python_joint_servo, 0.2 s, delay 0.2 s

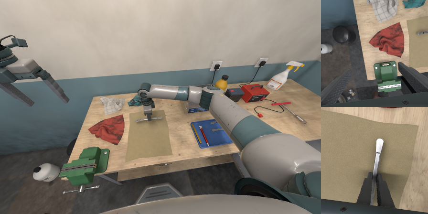R joints 69 13 -86 87 70 -89 -18, 599 7 941, -1 -1 -100, 100 1 -1, 12. L joints 122 66 -106 111 -74 97 -136, 514 415 1260, 0 0 -100, 0 -100 0, 128. Torso joints 856. Base. Head -8 48. Camera 135 -8 1580, 66 -9 -75, -14 -99 0
right.servo_j([1.209, 0.229, -1.496, 1.510, 1.220, -1.546, -0.309])
right.gripper.move(0.012)
left.servo_j([2.121, 1.159, -1.856, 1.933, -1.293, 1.700, -2.380])
left.gripper.move(0.128)
torso.move(0.856)
base.move(0.000, 0.000, 0.000)
head.move(-0.140, 0.839)

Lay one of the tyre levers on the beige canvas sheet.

right.servo_j([1.198, 0.189, -1.508, 1.449, 1.205, -1.520, -0.324])
right.gripper.move(0.000)
left.servo_j([2.122, 1.159, -1.856, 1.933, -1.291, 1.701, -2.379])
